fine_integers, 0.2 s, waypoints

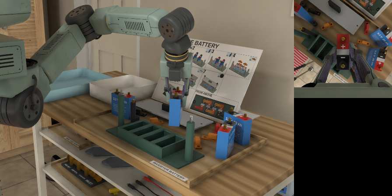R 642 -180 160, 34 25 -91, 60 -80 0, 32. Base. Camera -85 -820 471, 65 69 -31, 73 -68 2
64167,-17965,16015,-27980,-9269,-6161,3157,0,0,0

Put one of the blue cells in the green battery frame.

62752,-18671,16415,-28903,-7115,-6359,1942,-10,14,1
